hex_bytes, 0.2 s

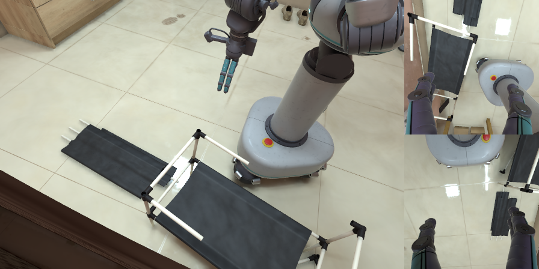R 169 353 672, 0 100 0, -36 0 -93, 83, tips 0 -50 96, 8 49 97, -8 49 97. L 93 337 420, 0 100 0, 37 0 93, 83, tips 0 50 96, 8 -49 97, -8 -49 97. Camera 1001, 7 81 58, 100 -8 0

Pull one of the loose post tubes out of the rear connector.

7FF7FF828800800800000800800800800800800800800800802800823800800800000800800800800800800800800800
